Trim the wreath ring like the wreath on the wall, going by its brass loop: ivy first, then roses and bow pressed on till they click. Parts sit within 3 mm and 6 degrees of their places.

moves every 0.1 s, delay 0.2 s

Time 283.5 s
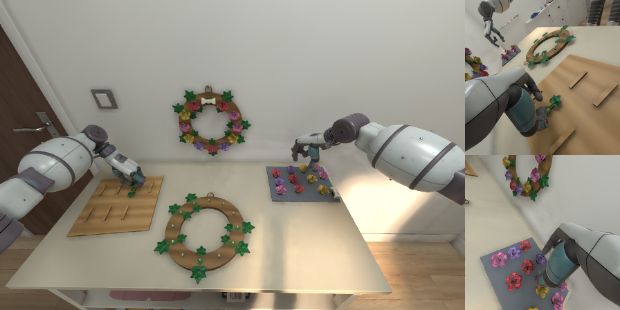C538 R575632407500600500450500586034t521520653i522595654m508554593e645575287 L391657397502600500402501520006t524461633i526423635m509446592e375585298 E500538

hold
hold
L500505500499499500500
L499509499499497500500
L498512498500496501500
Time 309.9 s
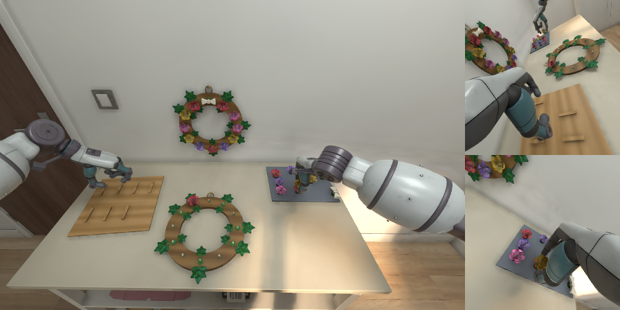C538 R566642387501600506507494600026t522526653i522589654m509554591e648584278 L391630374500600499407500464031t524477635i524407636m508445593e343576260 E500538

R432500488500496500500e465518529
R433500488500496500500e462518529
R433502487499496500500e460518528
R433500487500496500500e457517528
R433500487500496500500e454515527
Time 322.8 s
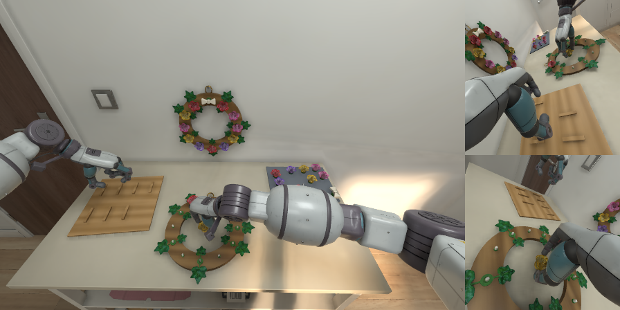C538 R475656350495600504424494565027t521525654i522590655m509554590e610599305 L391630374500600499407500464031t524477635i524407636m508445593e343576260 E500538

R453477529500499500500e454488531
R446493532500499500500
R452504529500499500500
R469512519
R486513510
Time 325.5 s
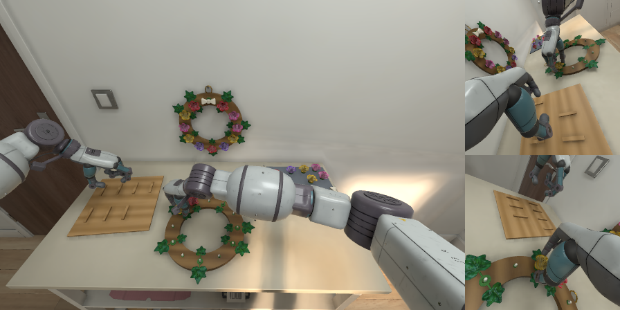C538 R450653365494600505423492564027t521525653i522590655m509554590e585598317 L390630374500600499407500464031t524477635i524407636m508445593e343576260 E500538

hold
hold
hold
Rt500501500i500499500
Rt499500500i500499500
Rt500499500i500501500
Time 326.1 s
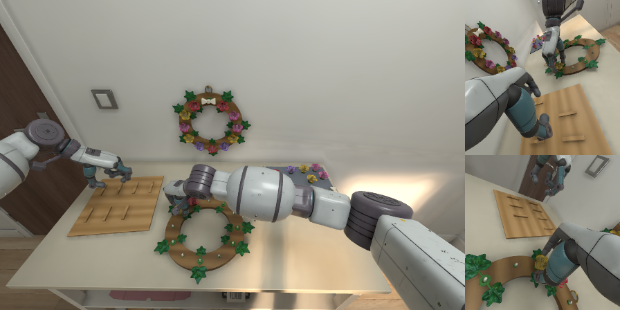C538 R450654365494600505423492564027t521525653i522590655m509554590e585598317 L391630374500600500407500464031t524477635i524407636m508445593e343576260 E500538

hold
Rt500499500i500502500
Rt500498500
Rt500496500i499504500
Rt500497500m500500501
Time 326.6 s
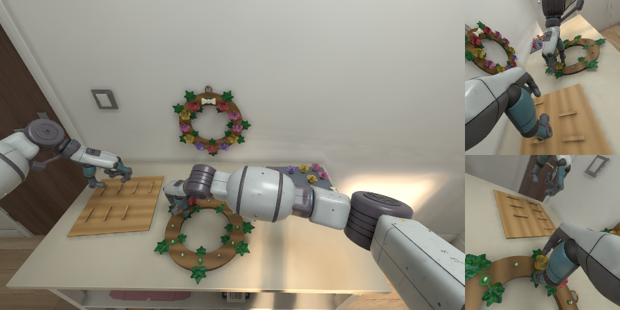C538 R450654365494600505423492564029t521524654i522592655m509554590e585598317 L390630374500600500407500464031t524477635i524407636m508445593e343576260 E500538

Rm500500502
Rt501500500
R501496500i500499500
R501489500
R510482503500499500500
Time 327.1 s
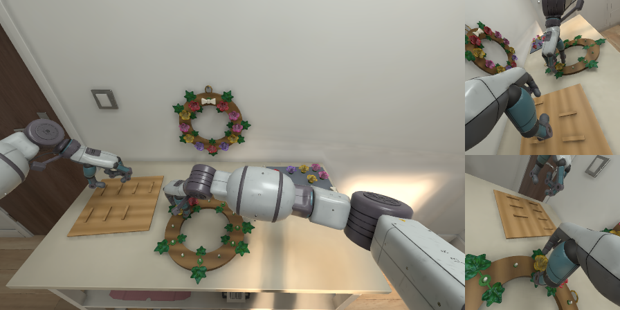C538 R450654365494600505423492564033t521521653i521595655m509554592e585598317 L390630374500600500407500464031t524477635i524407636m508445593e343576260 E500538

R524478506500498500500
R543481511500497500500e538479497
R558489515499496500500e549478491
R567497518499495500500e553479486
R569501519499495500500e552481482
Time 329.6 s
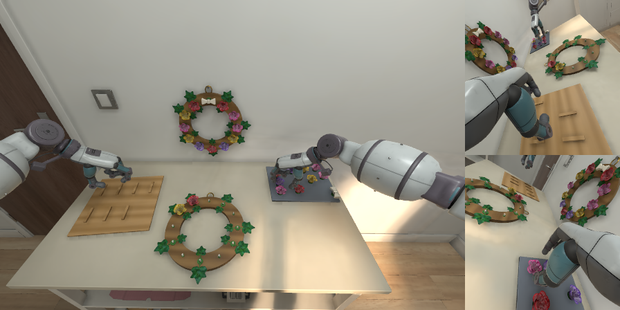C538 R554647393493600502410493542033t522521653i521595655m509554592e642576291 L391630374500600499407500464031t524477635i524407636m508445593e343576260 E500538

R499519499t500502500i500499500m500500501
R500518499500501500500
R500514499
R500507500
hold
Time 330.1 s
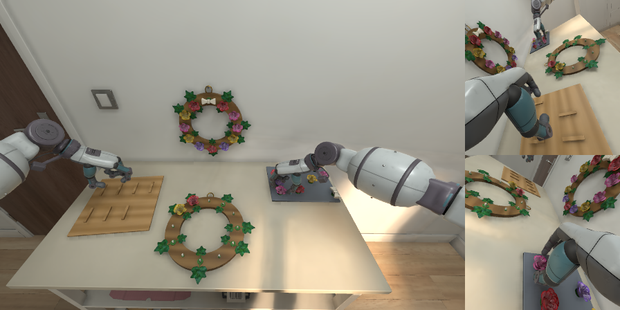C538 R554656392494600502411494544029t522524654i522592655m509554593e641579290 L391630374500600499407500464031t524477635i524407636m508445593e343576260 E500538

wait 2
Rt499504500i500495500
Rt499505500i500494500
Rt500505500i501494500
Rt500505500i500496500
Rt500501499m500500499
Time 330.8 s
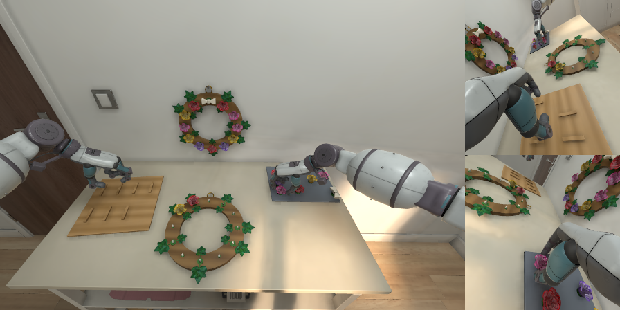C538 R554657392494600502411494544024t521527654i522588655m509554593e641580290 L390630374500600500407500464031t524477635i524407636m508445593e343576260 E500538

hold
Rm500500498
Rt500501500
hold
hold
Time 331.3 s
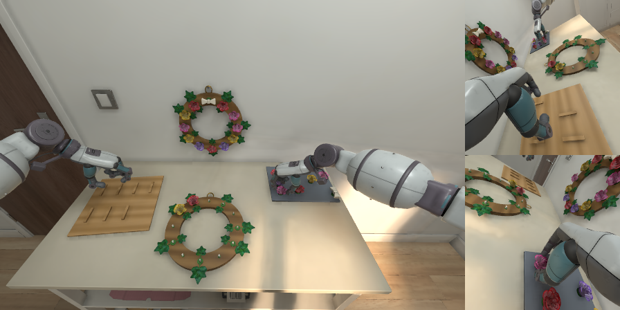C538 R554657392494600502411494544021t521528653i522585655m509554592e641580290 L391630374500600500407500464031t524477635i524407636m508445593e343576260 E500538

R500493500
R499484500
R493469498i500499499m500500499e505484502
R482462493
R464468486
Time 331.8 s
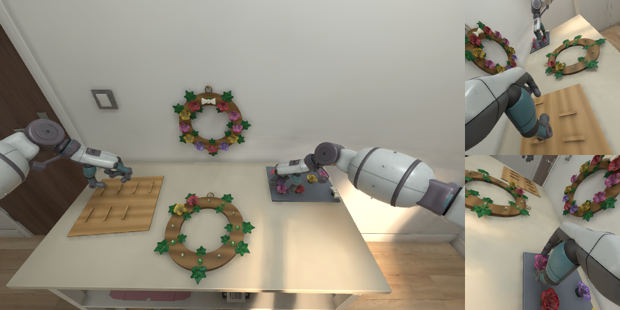C538 R554654392494600502411494544021t521528653i522585655m509554591e641579290 L391630374500600499407500464031t524477635i524407636m508445593e343576260 E500538

R446483478
R436493475e487500516
R434497475e483501519
R434500474e479504520
R434500474e475508521
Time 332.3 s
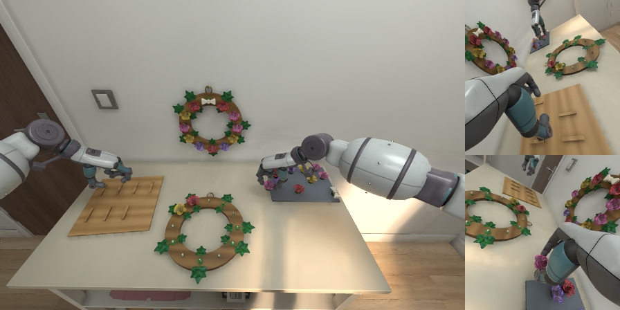C538 R535641385495600502411494544021t521528653i523585654m509554590e640574294 L390630374500600499407500464031t524477635i524407636m508445593e343576260 E500538

R434499475e472510521
R434501474500501500500e468512522
R434499474e465513522
R435500474e462514522
R435500475e459515522
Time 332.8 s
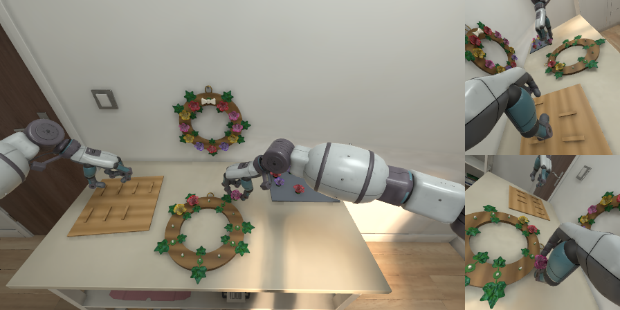C538 R501641372495600502411494545021t521528653i523585654m509554590e626578305 L391630375500600500407500464031t524477635i524407636m508445593e343576260 E500538

R434500474e455515522
R434500474e452516520
R436500475e450516518
R442502477e453515514
R450507480e458514510
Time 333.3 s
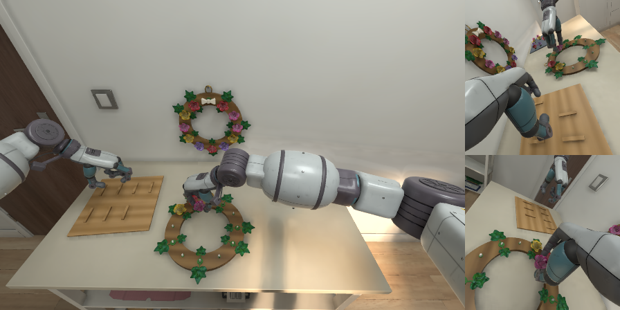C538 R468641358495600502411495545021t521528653i523585654m509554590e605585316 L390630374500600499407499464031t524477635i524407636m508445593e343576260 E500538

R467511487
R484512494
R497509498
R500504499
hold
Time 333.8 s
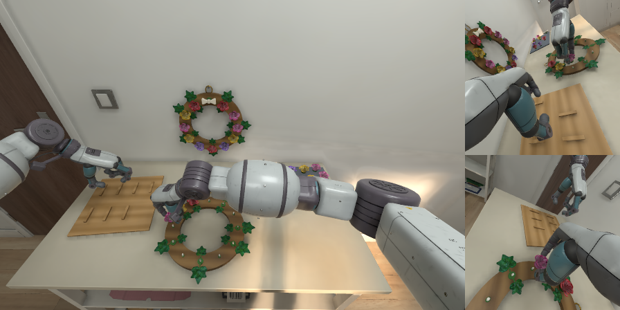C538 R447645350495600502411495545021t521528653i523585654m509554590e587591320 L391630374500600499407500464031t524477635i524407636m508445593e344576260 E500538

hold
hold
R500506500
R500512499
R500514499t501501500
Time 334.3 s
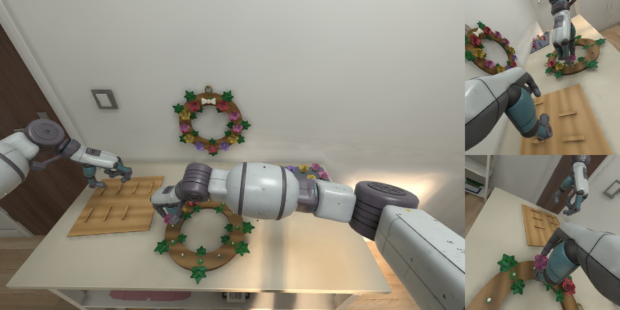C538 R447646350495600503411494545021t521528653i523585655m509554590e587592320 L391630374500600500407500464031t524477635i524407636m508445593e343576260 E500538

R499511500501500500500
hold
hold
R500500500
hold
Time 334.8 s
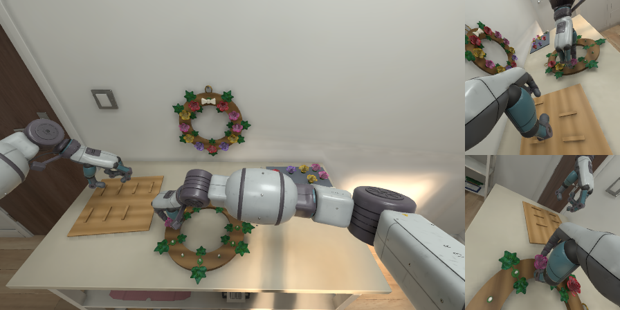C538 R447651350495600503411494545022t522528653i523585655m509554590e586595319 L390630374500600499407500464031t524477635i524407636m508445593e343576260 E500538

hold
R500501501
R500503501
R500504501
R500504501
R500503501
R500503500
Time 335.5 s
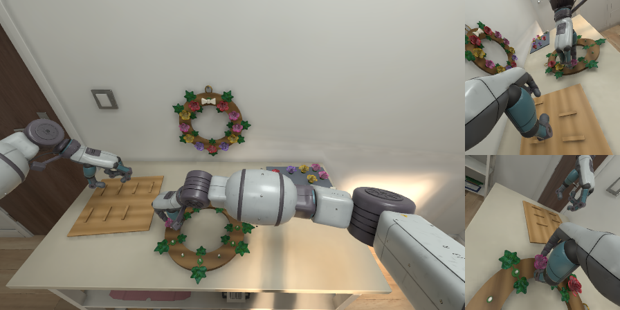C538 R447652350495600503411494545022t522528653i523585655m509554590e586596318 L390630374500600499407500464031t524477635i524407636m508445593e343576260 E500538

Rt499501500
hold
hold
R500493500
R501485500
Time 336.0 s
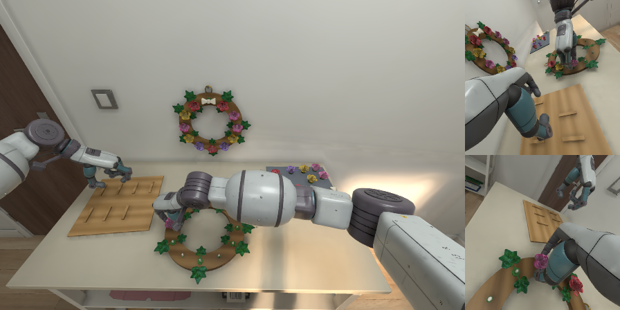C538 R447653350495600503411494545021t521528653i523585654m509554590e586596318 L391630374500600500407500464031t524477635i524407636m508445593e343576260 E500538

R510475500
R522471500500501500500e522481502
R541476500e538481495
R555489500499502499500e549485487
R560510498498502498500e551495478
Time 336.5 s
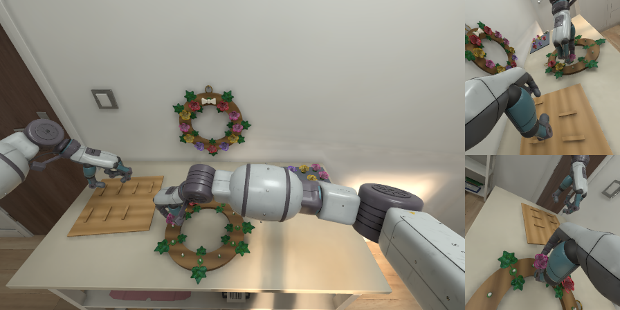C538 R451645350495600504411494546021t521528653i523585654m509554590e590592319 L391630374500600499407500464031t524477635i524407636m508445593e344576260 E500538

R553524499499502498500e544502476
R534538499e526511480
R516543499499501499500e509517486
R503535500e499515492
R500523500e498510496
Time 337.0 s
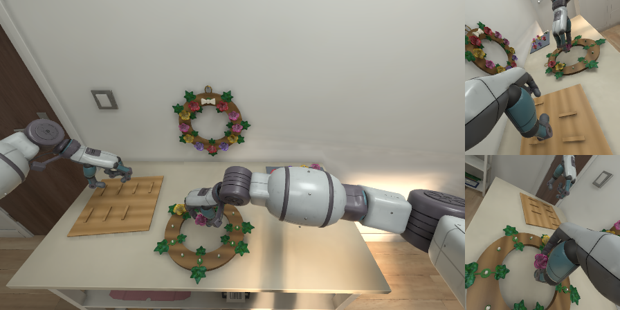C538 R475650350497600503413496548021t521528653i523585654m509554590e611590310 L390630374500600500407500464031t524477635i524407636m508445593e343576260 E500538

R500512500e498505498
hold
Ri500499500
hold
hold
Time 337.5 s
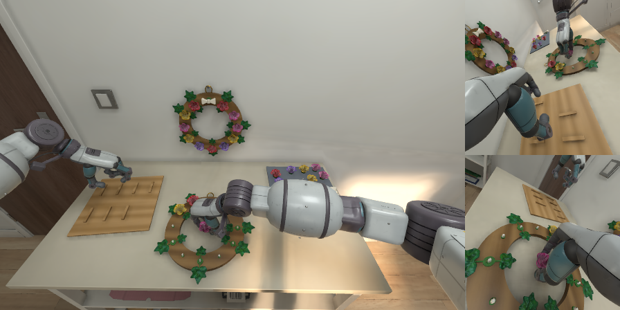C538 R476661349497600502413496549020t521529653i523584654m509554590e611595308 L390630374500600500407500464031t524477635i524407636m508445593e343576260 E500538

Rt501501500
Rt501500500i500501500
Rt500496500i499505500m500500501
Rt500492500i499510500m500500502
Rt500491500i499511500m500500503
Rt500493500
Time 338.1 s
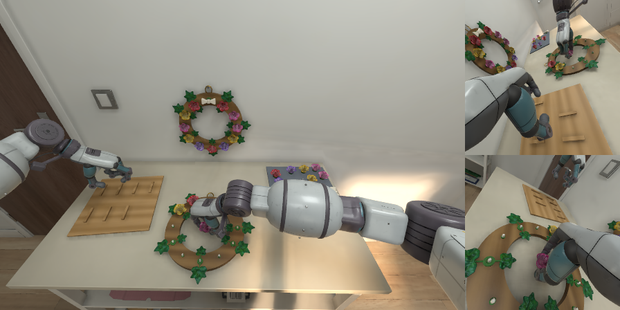C538 R476661349497600502413496549021t521528653i523585654m509554590e611595308 L390630374500600499407500464031t524477635i524407636m508445593e343576260 E500538

Rt500495500
hold
Rt501497500
R500497500
R500493500t501499500
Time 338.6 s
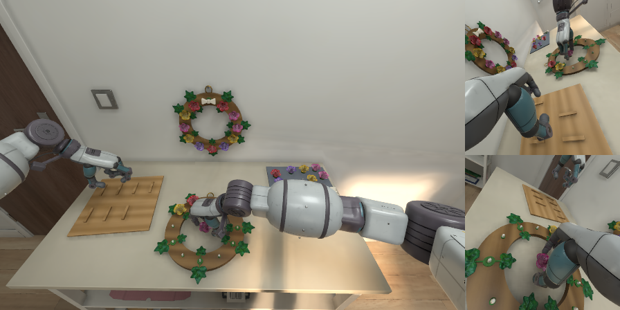C538 R476661349497600502413496549036t521519653i522596654m509554593e611595307 L391630374500600500407500464031t524477635i524407636m508445593e343576260 E500538

R500486500t500501500
R500481500t500502500
R500479501
R500483501
R500489500
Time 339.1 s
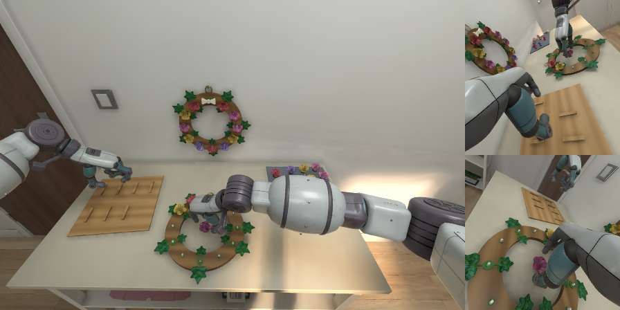C538 R476655349497600503413496549036t522518653i522596654m509554593e612593308 L390630374500600500407500464031t524477635i524407636m508445593e343576260 E500538

hold
hold
hold
R500493500
R500485500
R500480501e502488505
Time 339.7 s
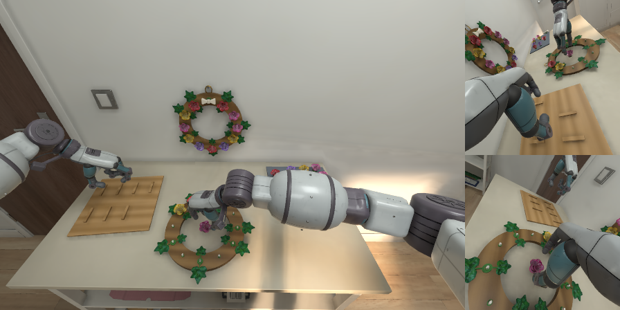C538 R476651350497600502413496549036t522519653i522596654m509554593e612591309 L391630374500600499407500464031t524477635i524407636m508445593e343576260 E500538

R501483500e501488505
R501489500
hold
hold
hold
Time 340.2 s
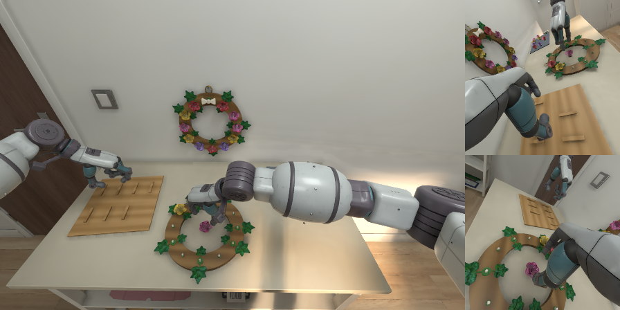C538 R477643350497600503413496549036t522519653i522596654m509554593e613586311 L390630374500600500407500464031t524477635i524407636m508445593e343576260 E500538

hold
R500504499501504501500t499503500i500497500
R500509499501508502500t500501500i500499500m500500499
R501516497502515503500t500501500
R501520497503519505500t500502500i500498500m500501500
R500525495504519505500t500501500i500499500
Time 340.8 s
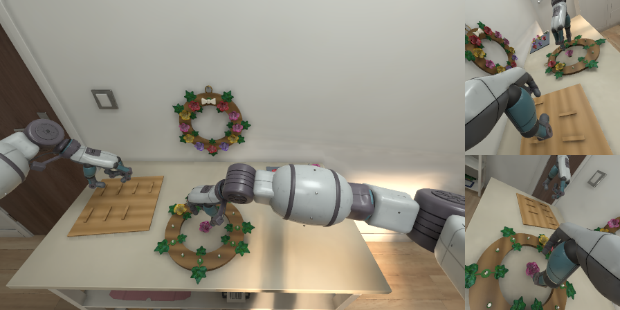C538 R477645349496600503416495553034t521520653i522595654m509554593e613589309 L391630374500600499407500464031t524477635i524407636m508445593e343576260 E500538

R500525497504516504500m500500499
R500522498t500502500i500499500m499500500e496521488
R500517499501504500500t500501500m500500499e498509494
R500509501m500500501e499503498
Rt500501500i500499500m500500501
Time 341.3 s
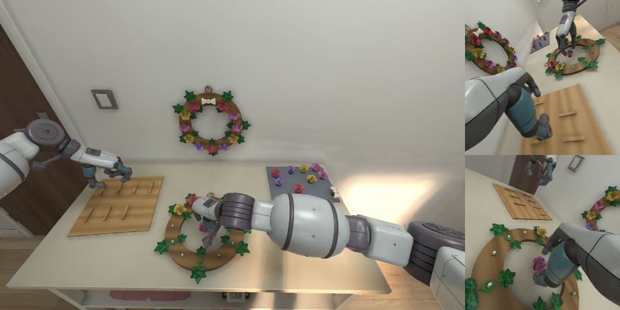C538 R476656348491599509433487573032t521522653i522594654m509554592e612605300 L390630374500600500407500464031t524477635i524407636m508445593e343576260 E500538

hold
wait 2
Rt500503500i500497500
Rt500505500i501496500
Ri501496500
Rt500504500i501496500
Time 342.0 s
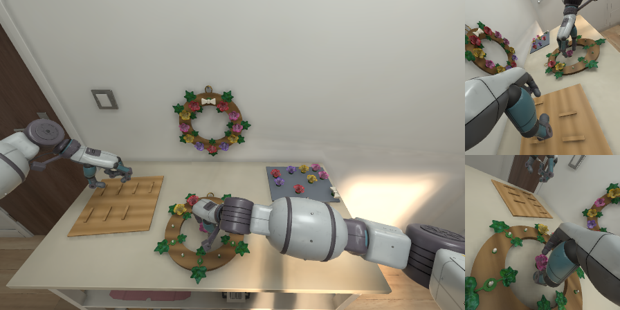C538 R476658348492599510434487574029t522524653i522592655m508554593e612605300 L391630374500600500407500464031t524477635i524407636m508445593e343576260 E500538

Rt500504500i500496500
Rt500499500i499501500
Rt499500500i499500500m500500499
Rm500500498
Rt500502500i500498500
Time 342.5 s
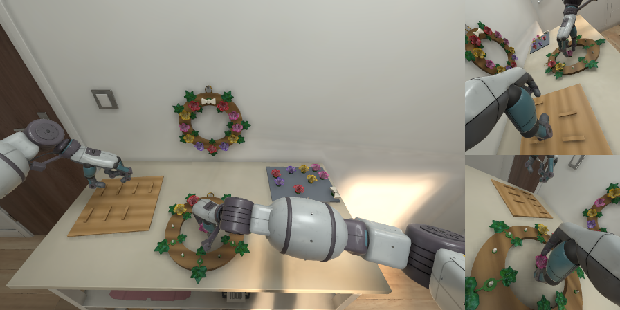C538 R476658348492599510434487574024t522528654i522589655m508554593e612605300 L391630374500600500407500464031t524477635i524407636m508445593e343576260 E500538

hold
Rm500500499
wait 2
R500492500
R499482500
R494467501
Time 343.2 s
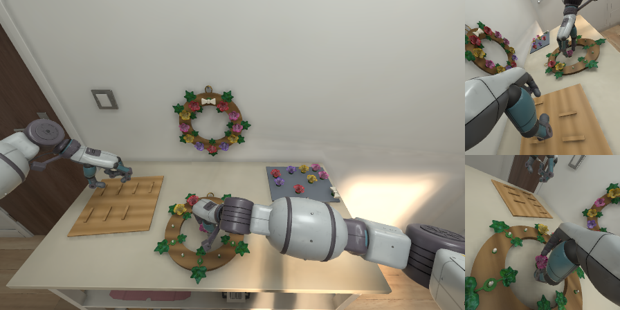C538 R477658348492599510434487574023t521528654i522588655m509554591e612605300 L390630374500600500407500464031t524477635i524407636m508445593e343576260 E500538

R484459501500499500500e487484520
R462464501e467489528
R443478502e447499530
R436494502500499500500e439507525
R443503502500499500500e446508517
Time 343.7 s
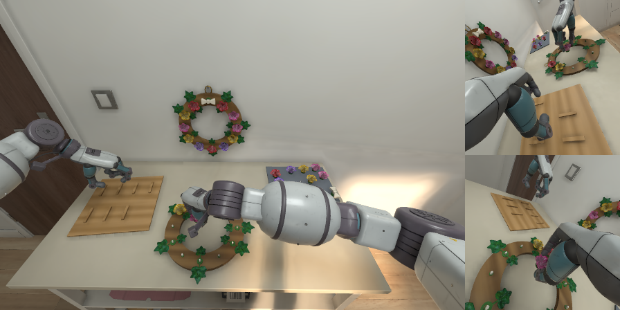C538 R466643349491599510433487573022t521528654i522588655m509554590e606600307 L390630375500600500407499464031t524477635i524407636m508445593e343576260 E500538

R463511501t500502500i500498500
R482512500
R495510500
hold
hold
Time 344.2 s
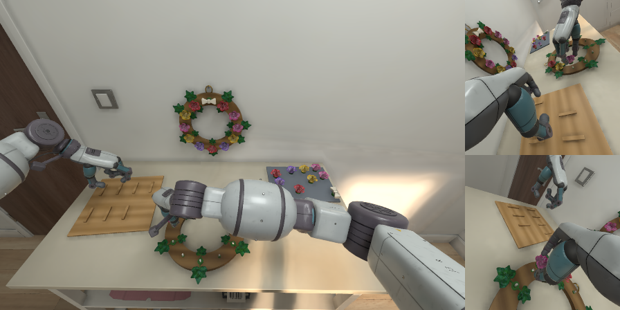C538 R446645349492599509433488573022t521529654i522587655m509554590e584604314 L391630374500600499407500464031t524477635i524407636m508445593e344576260 E500538

hold
R500507498
R501512497501500499500
R501515498
R500511500501500500500
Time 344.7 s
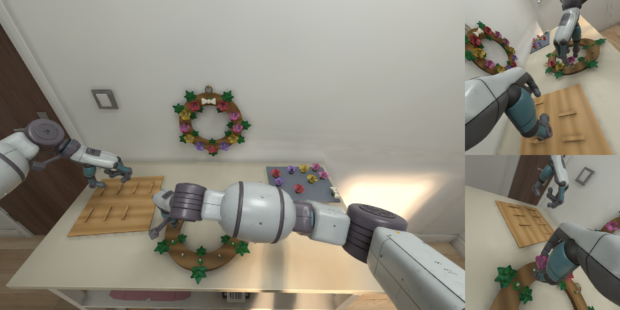C538 R446648349491599510433487573022t521529654i522588655m509554590e584605313 L391630374500600500407500464031t524477635i524407636m508445593e344576260 E500538

R500507500
hold
hold
R500501500
R500503500
R500504501
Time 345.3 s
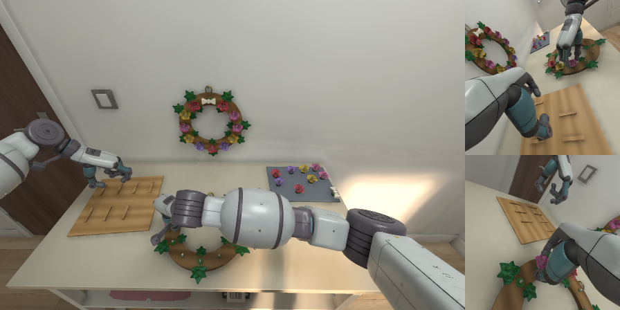C538 R446651349492599511433486573022t521529654i522588655m509554590e584608312 L390630374500600500407500464031t524477635i524407636m508445593e343576260 E500538

R500503501
R500503501
R500503500
hold
hold
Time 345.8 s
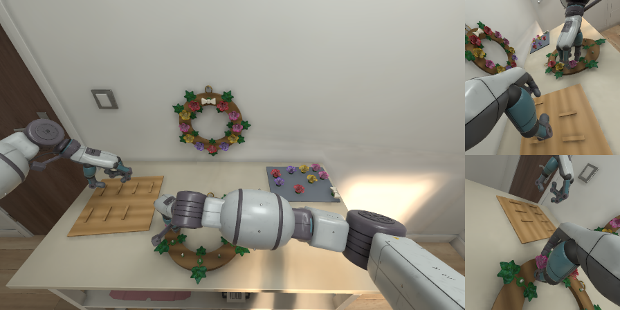C538 R446653349492599511433486573022t521529654i522588655m509554590e584608311 L390630374500600500407500464031t524477635i524407636m508445593e343576260 E500538

hold
Rt500501500i500499500
Rt499500500i500499500
Rt500499500i500501500
hold
Rt501499500i500502500
Rt500498500
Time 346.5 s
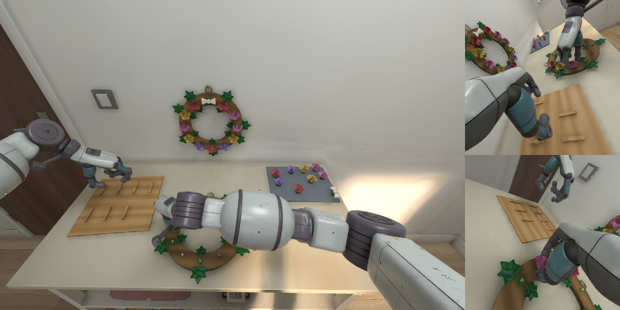C538 R446653349492599511433486573024t521528654i522589655m509554590e584609311 L390630374500600500407500464031t524477635i524407636m508445593e343576260 E500538

Rt500495500i499505500
Rt500494500i499505500m500500501
Ri499504499m500500502
Rt500498499
hold
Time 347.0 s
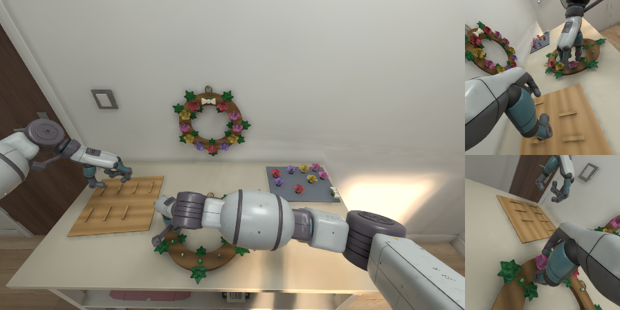C538 R446653349492599511433486573031t521522654i521594655m509554591e584609311 L391630374500600500407500464031t524477635i524407636m508445593e343576260 E500538

Rm500500501
R500496500i500499500
R500489500
R508482504500499500500e508487507
R521479509500498500500e522480506
R539482517499496499500
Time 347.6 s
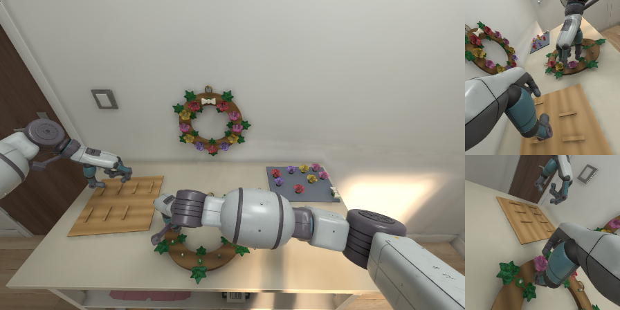C538 R446650349492599511433486573032t521521653i521594654m509554593e584608311 L391630374500600500407500464031t524477635i524407636m508445593e343576260 E500538

R553489522499495500500
R562497525499494500500e556475489
R564500526499494500500e556473487
R563499527498494499500
R563500527498494499500
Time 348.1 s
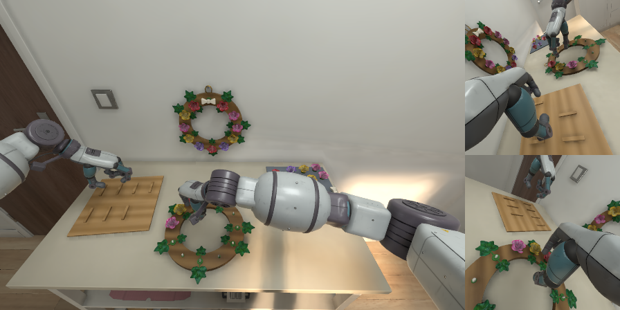C538 R469645359492599510427487567032t521521653i521594654m509554593e603597311 L390630374500600500407500464031t524477635i524407636m508445593e343576260 E500538

R563500526499494500500
R564500526499494500500e540471483
R564500526499494499500e535471484
R563499527499494499500e530473485
R562501526498494499500e526479484
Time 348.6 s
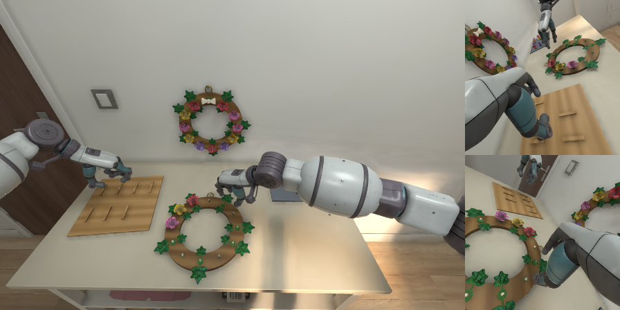C538 R501644372492599507420489559032t521521653i521594654m509554593e626583302 L390630374500600500407500464031t524477635i524407636m508445593e343576260 E500538

R563501527499494499500e522484485
R563501527499494499500e519488485
R563500526499494499500e515493487
R563499526499494499500e511496489
R563501526499494499500e507499492
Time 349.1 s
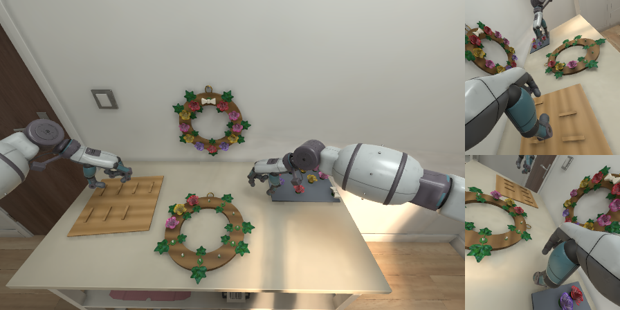C538 R533645385492600505414491550032t521521653i521594654m509554593e640574295 L391630374500600500407500464031t524477635i524407636m508445593e343576260 E500538

R563501527499494499500e504500495
R562501526499494499500e501501499
R562501526499494499500e497501503
R562500526500494499500e494501506
R559500525500494499500e491500510
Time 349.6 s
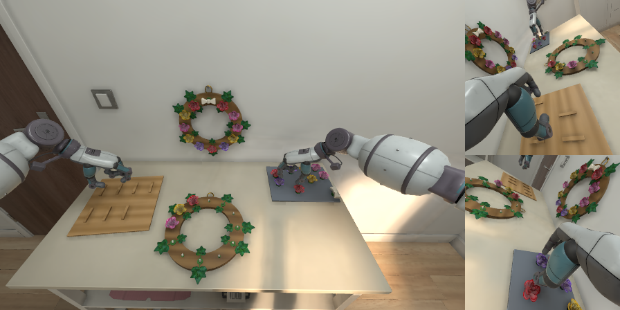C538 R565645398492600502409492541032t521521653i521594654m509554593e643573291 L391630374500600500407500464031t524477635i524407636m508445593e343576260 E500538

R553502522500495498500
R540503517500496498500
R525505511
R512506505
R504504502500499499500
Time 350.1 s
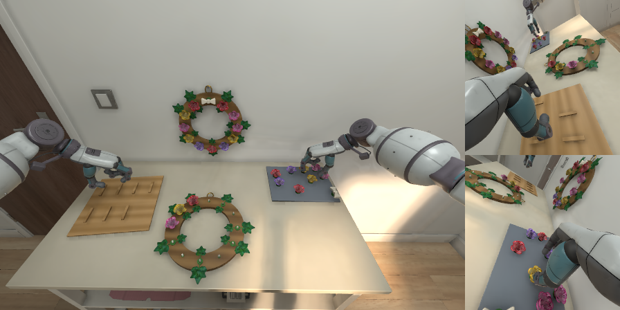C538 R591645409493600501406493533032t521521653i521594654m509554593e639574295 L390630374500600500407500464031t524477635i524407636m508445593e343576260 E500538

hold
hold
hold
R500505500500501499500
R501510500
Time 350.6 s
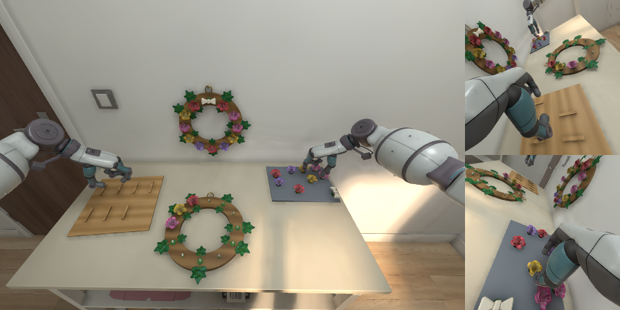C538 R593647410493600501405493532032t521521653i521594654m509554593e637574297 L391630374500600500407500464031t524477635i524407636m508445593e343576260 E500538

R501517499499502499500
R501520500
R500519500
R500515500e497503501
R500508500
